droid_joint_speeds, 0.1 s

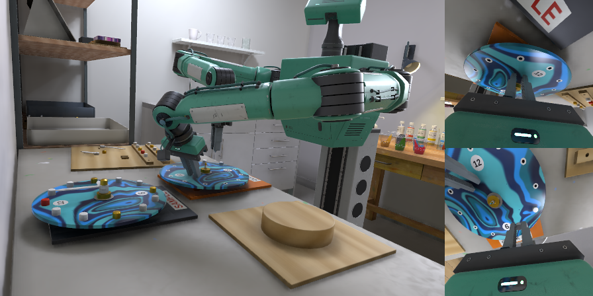R joints 99 25 -101 112 -85 81 -89, 483 -35 105, 0 0 -100, -8 -100 0, 12. L joints 87 21 -99 73 122 -86 78, 594 46 52, -47 -26 -84, 50 -87 0, 13. Torso joints 558. Base. Camera 962 800 292, -51 -84 -19, -86 50 8

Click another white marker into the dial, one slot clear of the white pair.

[-0.05, -0.54, 0.08, -0.14, 0.00, 0.01, 0.41, 1.00, 0.00, 0.00, 0.00, 0.00, 0.00, 0.00, 0.00, 0.88, 0.000, 0.000, 0.000, 0.00]
